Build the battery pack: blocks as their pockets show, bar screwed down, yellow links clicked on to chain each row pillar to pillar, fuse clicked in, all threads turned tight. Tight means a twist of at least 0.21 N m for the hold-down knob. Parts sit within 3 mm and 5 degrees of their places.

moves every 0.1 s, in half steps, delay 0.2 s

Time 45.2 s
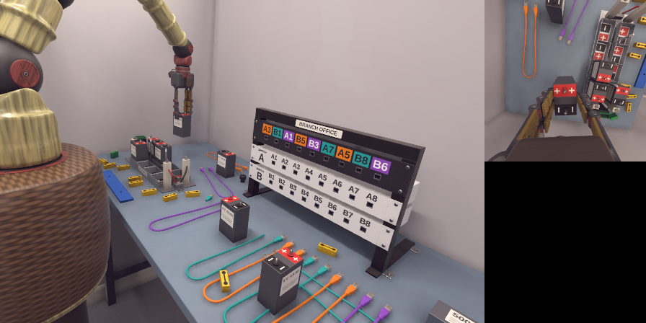C519 R440557561500600500436501423046e409438474

R442478402499514502500
R442478402499514502500
R441478404497514501500
R442484406497512501500
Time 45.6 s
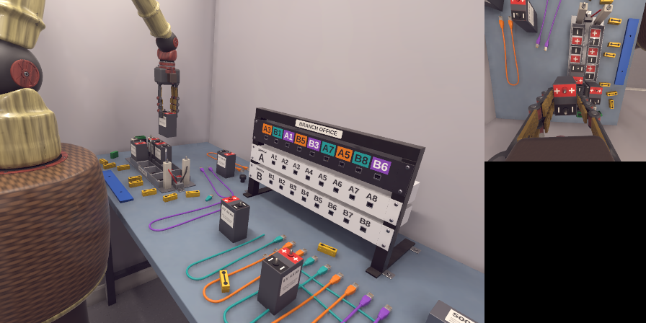C519 R428553541500600501429501430046e401425459

R446492413498510499500
R456512427497508501500
R472532452
R488552473499502502500
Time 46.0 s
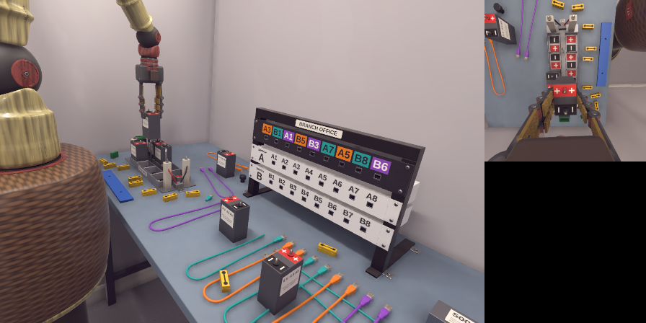C519 R416552523501600501423501436046e394417445

R497560489
R498560495
R499556497
R498548495
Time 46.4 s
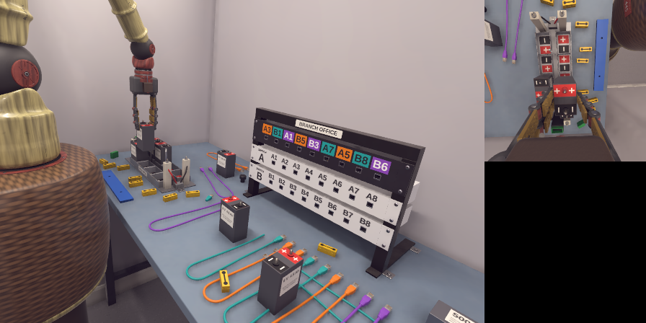C519 R413564519500600500422500437046e394419446

R500532496
R500514496
hold
R499494497
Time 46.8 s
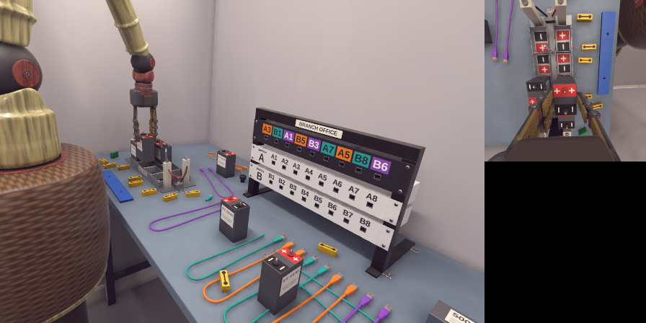C519 R413575518500600500422500437046e396424453

hold
hold
hold
R501500498
R500510500
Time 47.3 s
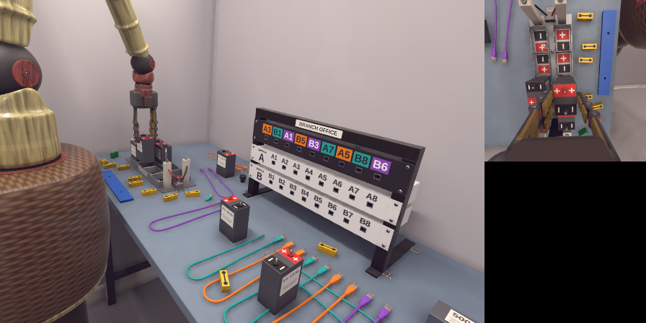C519 R413575518500600500422500437046e396424453

R498520499
R498522499
R499524497
R502522497
